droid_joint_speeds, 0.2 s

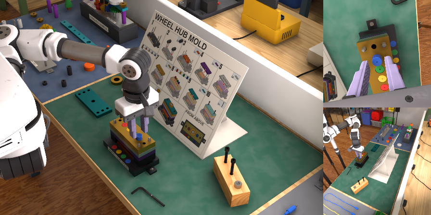R joints -75 98 81 134 79 91 31, 580 39 996, 1 0 -100, -100 1 -1, 27. Torso joints 673. Base. Camera 56 -748 1861, 47 61 -64, 79 -61 0

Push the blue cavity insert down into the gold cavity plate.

[0.00, 0.01, -0.01, 0.02, -0.01, 0.00, -0.06, 1.00, 0.000, 0.000, 0.000, 0.00]
